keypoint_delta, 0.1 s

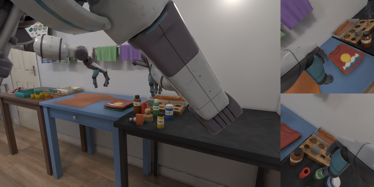R 91 191 929, 1 100 1, 46 -1 89, 52, tips 21 22 153, 30 94 154, 6 94 154. L -289 164 1092, 0 100 -1, -68 0 -73, 60, tips 22 -18 153, 30 -98 154, 6 -98 154. Base. Camera 1120, 0 21 98, 100 1 0

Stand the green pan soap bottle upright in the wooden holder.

R503522474500499502497501493t500500500i500500500m500500500 L500500500497500497503500503t500500500i500499500m500500500 B500500500
